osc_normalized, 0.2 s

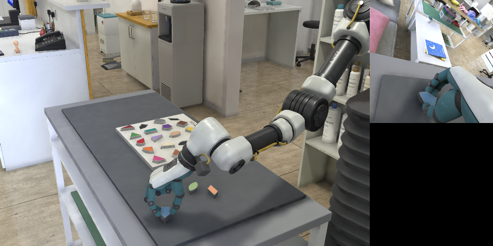R 662 -310 839, 0 0 -100, 72 -69 0, 18, tips 15 31 124, 23 64 125, 7 64 125, -10 40 59, -21 40 54. Base. Camera 1160 301 1426, -62 -67 -41, -74 68 0

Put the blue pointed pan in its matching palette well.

[-0.024, -0.032, 0.074, 0.000, 0.000, 0.000, 0.93, 0.000, 0.000, 0.000, 0.000, 0.000, 0.000, 0.000, 0.000, 0.000, 0.000, 0.003, -0.008, -0.001, 0.002, -0.006, 0.000, 0.000, 0.000]
